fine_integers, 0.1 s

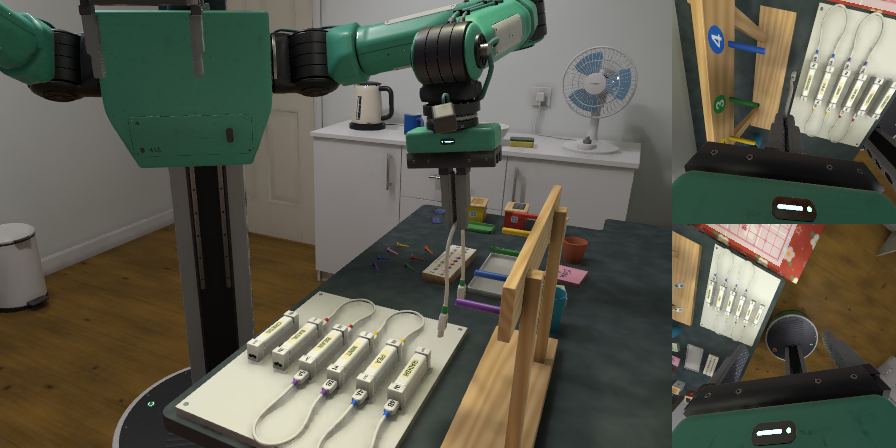R 501 -2 1220, 0 0 -100, 0 -100 0, 110. L 597 383 1028, 8 10 -99, -57 -82 -12, 4. Camera 1241 130 1265, -93 13 -34, 14 99 0
50124,-232,121992,31399,-4,-44,11000,59673,38345,102817,-28865,9039,-717,376

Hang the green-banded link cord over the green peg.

50135,-233,121989,31410,-4,-27,11000,60279,39080,102791,-28838,9170,-716,0
